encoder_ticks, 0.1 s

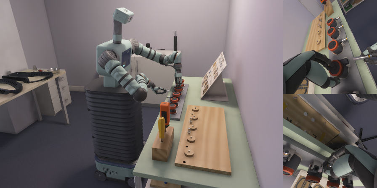R joints 55 21 -86 121 30 -120 -25, 395 17 51, 100 -1 1, 1 35 -94, 2, tips 13 31 104, 20 43 105, 5 47 105. L joints 59 36 -42 103 92 -99 34, 484 51 101, -8 14 -99, -49 86 17, 30, tips 13 -18 104, 20 -61 105, 5 -61 105. Torso joints 226. Base. Camera 676 -1412 661, -29 87 -40, 96 29 -5
2672,2286,1066,3424,2389,679,1763,2,13,31,104,20,43,105,5,47,105,2724,2453,1570,3222,3100,922,2433,30,13,-18,104,20,-61,105,5,-61,105,226,0,0,2048

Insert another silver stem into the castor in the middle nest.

2675,2287,1059,3410,2379,696,1764,0,14,39,101,18,38,104,5,41,102,2723,2453,1570,3223,3100,922,2433,31,13,-18,104,20,-61,105,5,-61,105,226,0,0,2048
